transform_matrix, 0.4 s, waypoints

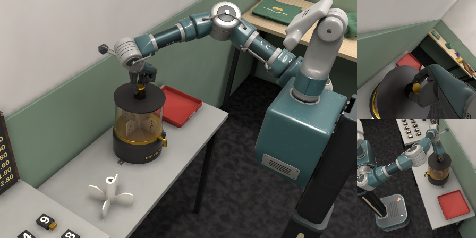R 594 -10 292, -2 0 -100, 14 -99 0, 24, tips 16 27 124, 23 65 125, 6 67 125, -9 40 63, -21 39 57. Base. Camera -39 868 1054, 36 -68 -64, -84 -53 10
matrix: 0.989 0.145 -0.015 0.594 0.145 -0.989 -0.003 -0.010 -0.016 0.001 -1.000 0.292; gripper: 0.024; thumb: 0.016 0.027 0.124; index: 0.023 0.065 0.125; middle: 0.006 0.067 0.125; ring: -0.009 0.040 0.063; little: -0.021 0.039 0.057
base: 0.000 0.000 0.000

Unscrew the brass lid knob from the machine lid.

matrix: 0.405 0.914 -0.018 0.591 0.914 -0.405 -0.001 -0.010 -0.008 -0.015 -1.000 0.291; gripper: 0.009; thumb: 0.017 0.048 0.118; index: 0.022 0.056 0.123; middle: 0.006 0.058 0.122; ring: -0.010 0.040 0.059; little: -0.021 0.040 0.054
